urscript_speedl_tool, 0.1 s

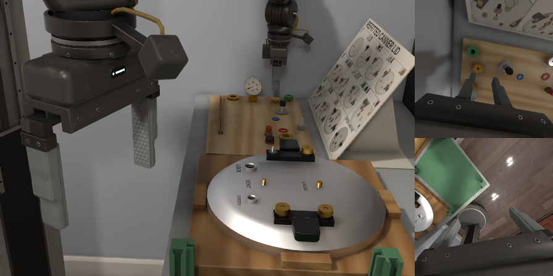R -89 231 394, 0 100 0, -50 0 -86, 110. L 209 490 1412, 0 100 0, -9 0 -100, 37. Base. Camera 567, 1 43 90, 100 -2 0

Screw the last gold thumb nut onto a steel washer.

speedl(in_tool([0.000, 0.000, 0.000, 0.00, 0.00, 0.00]), a=5) # right
rq_move(0) # right
speedl(in_tool([-0.001, -0.031, 0.048, 0.01, 0.01, -0.06]), a=5) # left
rq_move(169) # left
set_base([0.000, 0.000, 0.00])
